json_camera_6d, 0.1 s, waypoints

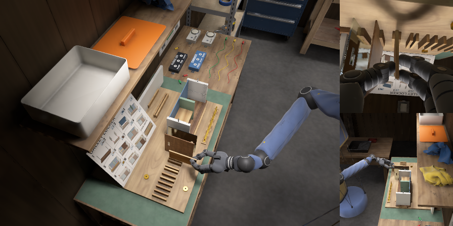R 132 245 1329, -81 5 58, -35 76 -55, 0, tips 0 -11 176, 15 11 177, -15 12 177. Base. Camera 1332, -1 -61 -79
{"arm": {"position": [0.132, 0.245, 1.329], "rotation": [0.467, 0.652, 0.597, -0.352, 0.756, -0.551], "gripper": 0.000, "thumb": [0.000, -0.011, 0.176], "index": [0.015, 0.011, 0.177], "middle": [-0.015, 0.012, 0.177]}, "base": [0.000, 0.000, 0.000]}

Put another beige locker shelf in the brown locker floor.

{"arm": {"position": [0.198, 0.255, 1.299], "rotation": [0.432, 0.572, 0.697, -0.282, 0.820, -0.498], "gripper": 0.000, "thumb": [0.000, 0.015, 0.161], "index": [0.015, -0.009, 0.168], "middle": [-0.015, -0.008, 0.168]}, "base": [0.000, 0.000, 0.000]}
